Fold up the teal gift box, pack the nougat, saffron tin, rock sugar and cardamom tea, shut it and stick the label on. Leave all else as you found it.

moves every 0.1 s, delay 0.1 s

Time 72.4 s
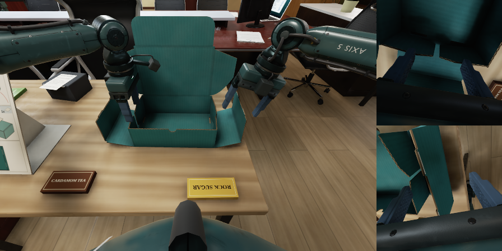C543 R540577348471596501596529498092e608528294 L459579350500600501497501400074e402526301 E500544

R493529504500500505500e500512502
R495533504
R495527502500500502500
R488519501
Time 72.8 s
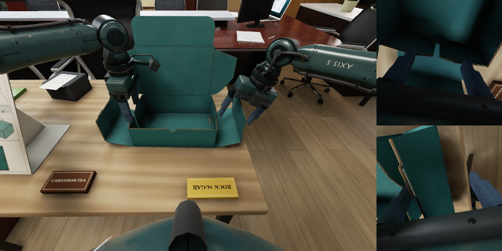C543 R537589349466594501594534498092e608533294 L459579350500600501497501400073e402526300 E500544

R480511501
R480505501
R487502501
R493497501500500501500
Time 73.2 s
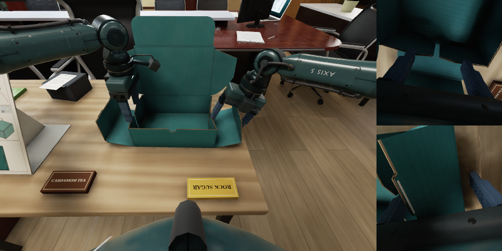C543 R530592349466594501594534497092e604534298 L459579350500600501497501400073e402526301 E500544

R495492502
R495489502500500502500
R494488502501500503500
R493485503506502506500
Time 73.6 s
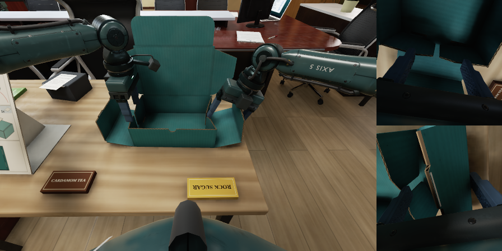C543 R528588350463593502593537498092e604533298 L459579350500600501497501400074e402526301 E500544

R490480505512505510500
R488479507516508512500
R486481508518510511500
R484483508519511510500e513495488
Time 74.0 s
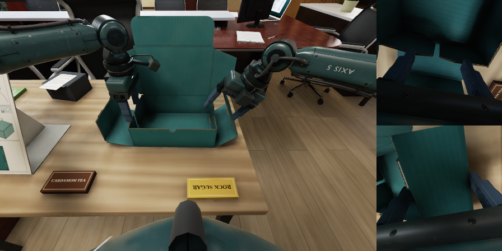C543 R524579352451584525586551498092e610533292 L459579350500600501498501400073e402526301 E500544

R483486507518512510500e508495492
R483490505517512509500
R484492502515511508493
R486495501513510508500
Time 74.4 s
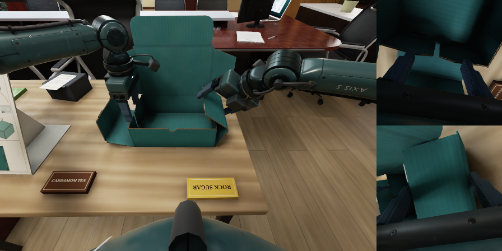C543 R517574354449568553579561498090e612532290 L459579350500600501497501400073e402526301 E500544

R490498501510508507476
R496502501506504505500
R501506500502501502490
R501510500500499494490
